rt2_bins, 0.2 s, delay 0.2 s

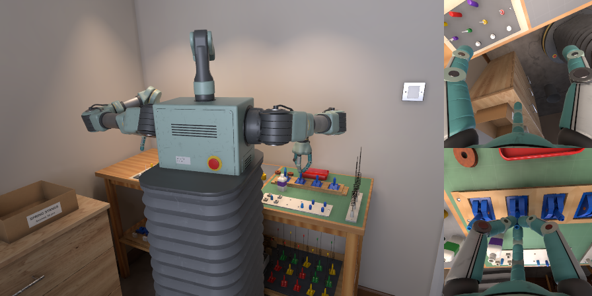R 608 -228 882, 0 0 -100, -65 -76 0, 5, tips 0 -11 146, 8 4 146, -10 6 146. L 374 440 1038, 0 0 -100, 0 -100 0, 142, tips 0 82 147, 71 -41 147, -71 -41 147. Base. Camera -825 -401 1446, 88 37 -30, 37 -93 -5

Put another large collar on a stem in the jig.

0 129 129 134 128 128 128 255 128 130 126 124 126 125 131 126 125 128 128 128 128 128 128 0 128 128 128 128 128 128 128 128 128 128 128 128
